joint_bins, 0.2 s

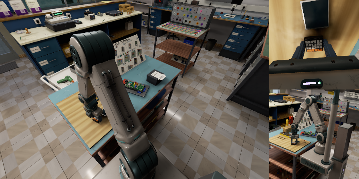R joints 10 28 10 128 -12 24 84, 449 -8 29, 1 0 -100, -96 -28 0, 49. Torso joints 550. Base. Camera -18 93 704, 51 -49 -70, -69 -72 0

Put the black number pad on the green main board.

128 126 129 128 129 129 127 103 128 128 128 128
